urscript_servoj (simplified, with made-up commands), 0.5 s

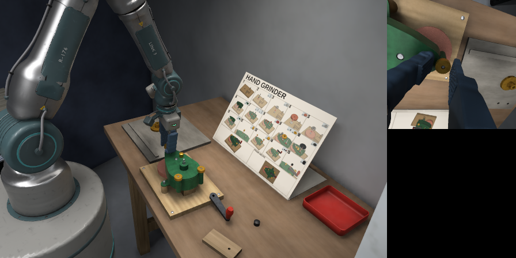R joints 8 28 128 20 23 0, 458 -25 112, 6 12 -99, 42 90 14, 30. Torso joints 257. Base. Camera -213 -674 759, 66 52 -54, 62 -78 1
servoj([0.1341, 0.4836, 2.2337, 0.3431, 0.3986, -0.0064])
rq_move(169)
set_torso([0.257])
set_base([0.000, 0.000, 0.0000])

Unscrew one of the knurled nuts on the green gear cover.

servoj([0.0961, 0.4655, 2.2752, 0.0969, 0.2583, 1.2860])
set_base([0.000, 0.000, 0.0003])
